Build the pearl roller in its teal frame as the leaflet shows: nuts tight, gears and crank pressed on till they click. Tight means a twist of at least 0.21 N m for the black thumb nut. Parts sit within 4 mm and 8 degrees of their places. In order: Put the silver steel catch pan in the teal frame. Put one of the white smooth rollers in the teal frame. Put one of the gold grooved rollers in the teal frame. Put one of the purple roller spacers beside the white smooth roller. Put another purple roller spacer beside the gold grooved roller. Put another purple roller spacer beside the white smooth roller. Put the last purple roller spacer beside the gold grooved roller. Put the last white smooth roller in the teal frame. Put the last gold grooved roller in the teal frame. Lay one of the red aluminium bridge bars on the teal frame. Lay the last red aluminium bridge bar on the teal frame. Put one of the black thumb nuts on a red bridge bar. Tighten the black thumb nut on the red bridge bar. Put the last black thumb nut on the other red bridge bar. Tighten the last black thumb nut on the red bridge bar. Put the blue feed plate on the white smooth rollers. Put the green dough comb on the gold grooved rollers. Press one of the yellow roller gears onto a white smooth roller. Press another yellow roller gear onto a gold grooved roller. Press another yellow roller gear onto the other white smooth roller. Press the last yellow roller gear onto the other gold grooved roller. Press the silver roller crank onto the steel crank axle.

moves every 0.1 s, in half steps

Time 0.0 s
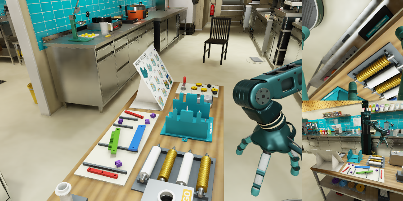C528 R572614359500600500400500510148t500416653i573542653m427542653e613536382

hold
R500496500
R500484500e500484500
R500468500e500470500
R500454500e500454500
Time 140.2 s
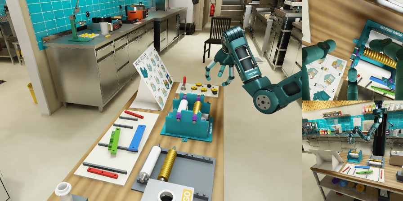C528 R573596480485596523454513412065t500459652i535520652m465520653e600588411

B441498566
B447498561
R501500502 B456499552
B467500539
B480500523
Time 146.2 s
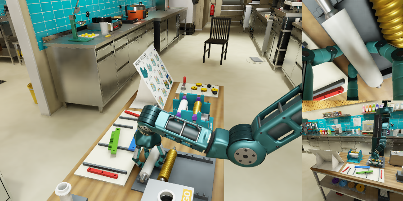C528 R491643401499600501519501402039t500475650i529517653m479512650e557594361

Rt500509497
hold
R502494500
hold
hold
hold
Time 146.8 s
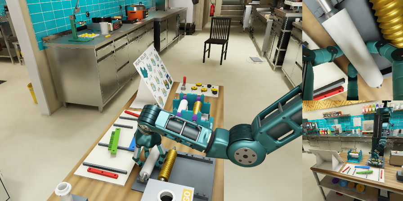C528 R492643401499600501519501402038t500476650i529517653m479512650e557594361

R500472500
R500446504
R504426524
R513418548498498498500
R522416576
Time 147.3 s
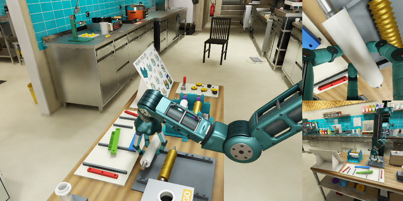C528 R493630406499600500519500402038t500476650i529517653m480512650e555591364

R528422595498498498500
R534432605
R536434605500498498500
R542440603
R548444603
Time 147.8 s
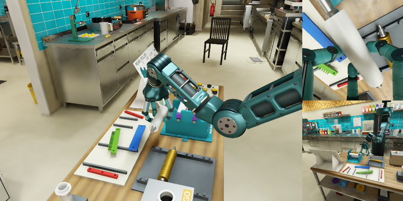C528 R501612432501600499521499402038t500476650i529517653m480512650e553583380

R558452603500498500500
R564456603
R570468603
R574480597
R570502585
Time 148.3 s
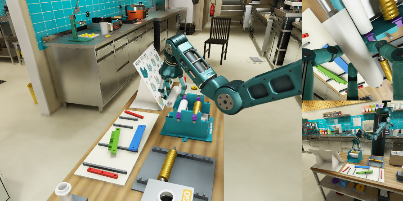C528 R518603459501600499522499402038t500476650i529517653m480512650e559575397

R559520569502500502500
R543536545
R526538523502498500500
R512526508
R504508500502500500500
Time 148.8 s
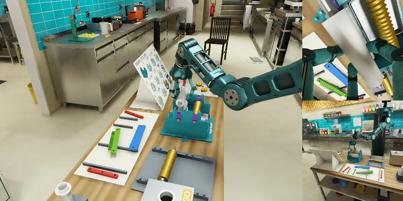C528 R529611470500600499523499403038t500476650i530517653m480512650e566576401

hold
hold
hold
hold
R500498498
hold
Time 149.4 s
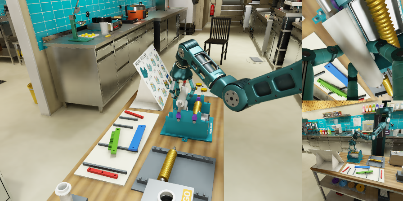C528 R529611470500600500522500402038t500476650i530517653m480512650e566577401

R500498498
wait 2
R500498498
R500500498500498500500
R500502498500496500500
R500506500
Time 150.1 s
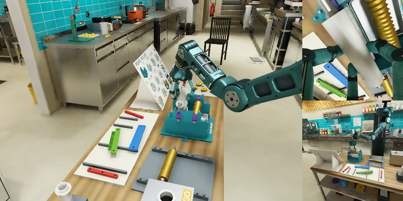C528 R528612470500600500524500403038t500476650i530517653m480512650e566577400

R500508500
R500508500
R500508498
R500510498
R500508498
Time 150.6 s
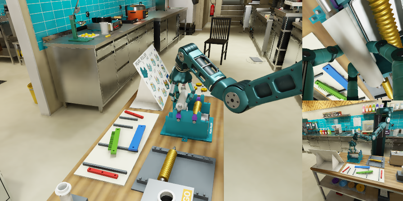C528 R528615470500600500524500403038t500476650i530517653m480512650e567578400

R502506500
R502504500
R502506498
R500508498
R500508498
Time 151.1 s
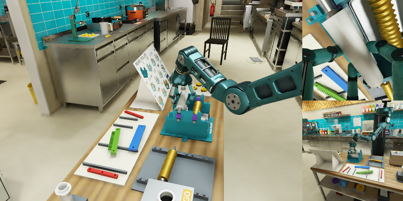C528 R528618470500600500524500403038t500476650i530517653m480512650e567579399

R500506500
R500504500
R500502500
hold
hold
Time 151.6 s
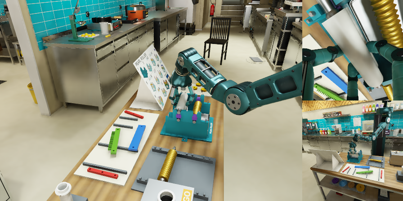C528 R528619470500600500524500403037t500476650i530517653m480512650e567579399

hold
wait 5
R500502498t500507497
Rt500503499i483490493m507496497
Rt500493501i494496497m496502500
Rt500486502i502501499m488507502
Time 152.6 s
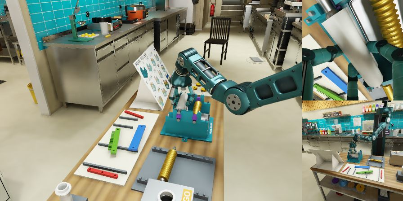C528 R528619470500600500524500403041t500474650i530517653m478512650e567579399

Rt500485503i504502500m487508503
Rt500489502m487508503
R500500500t500496501m494503501
Rm499501500
R502496500t500501500
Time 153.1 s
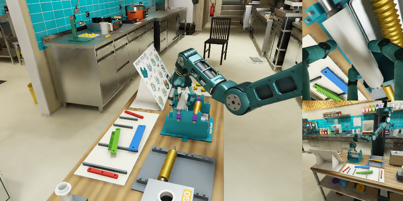C528 R528620469500600500524500403062t500461653i533519653m466520653e567579399

R500476500
R498452498
R488434476500502500500
R475430446
R460448413500504498500
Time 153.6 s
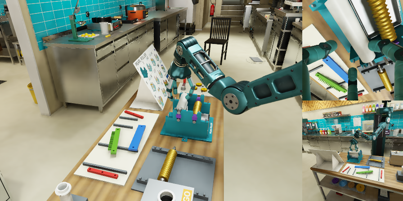C528 R525606463500600500523500403061t500462653i533519653m466520653e565578398

R452472389
R452494375
R455506373498502498500
R463512371
R467516371498502498500
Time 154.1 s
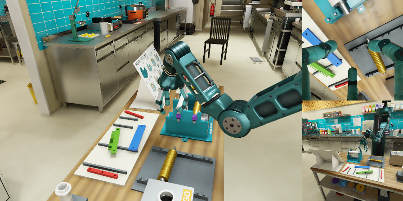C528 R514605430501600501521500402061t500462653i533519653m466520653e558586382

R471522369
R473524371498502500500
R480528380
R484534394
R490538422498500500500
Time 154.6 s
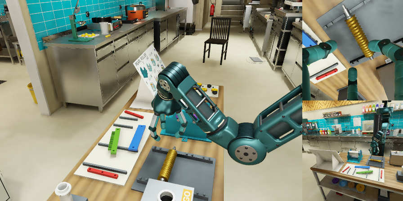C528 R508613400500600500520500402061t500462653i533519653m466520653e559594364

R495538450
R497526474
hold
R500502500500502502500
hold
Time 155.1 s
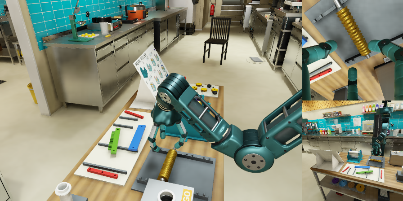C528 R507617395499600500519500402061t500462653i533519653m466520653e562597359

R500500500500500500500
R500502500t500498500i502501500m499501500
R498520500
R498544502500502500500
R498568502
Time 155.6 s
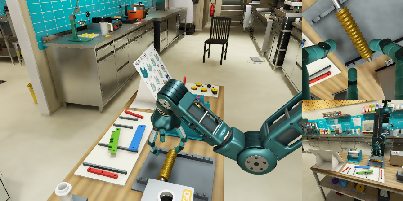C528 R507623395500600500518500402064t500460653i535520653m465520653e563598359

R500580502
R500580502500500500500
R500570500
R500554500
R500538500
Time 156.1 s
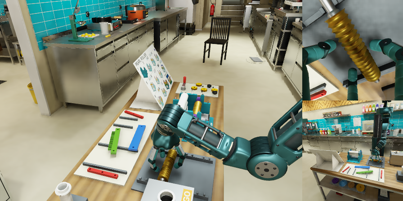C528 R507641396500600500518500402064t500460653i535520653m465520653e569601357

R500520500
hold
hold
hold
R500500500t500506500i495497500m505497500
Rt500511500i490494500m510494500
